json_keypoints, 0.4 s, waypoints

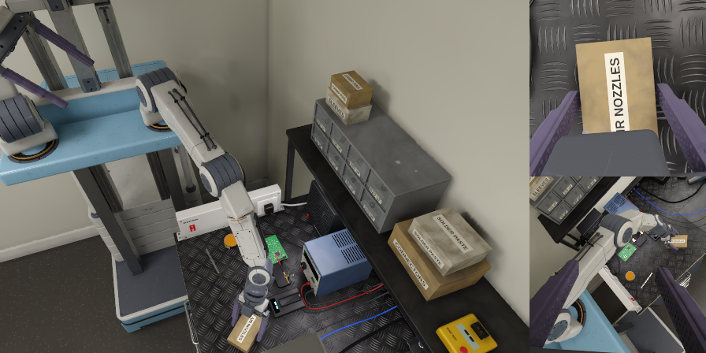R 543 36 785, 18 66 -73, 64 -65 -42, 80. L 800 251 22, 24 -28 -93, -76 -64 0, 80. Camera 1185 166 1122, -64 24 -73, 35 94 0
{"right": {"points": [520.9, -42.4, 872.6, 510.8, 68.7, 805.9, 574.6, 4.2, 763.7]}, "left": {"points": [771.1, 284.2, 133.9, 761.6, 218.4, 22.2, 838.1, 282.9, 22.5]}}

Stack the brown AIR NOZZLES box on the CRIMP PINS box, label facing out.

{"left": {"points": [771.2, 284.1, 137.3, 766.7, 222.6, 25.5, 833.2, 278.7, 25.8]}}
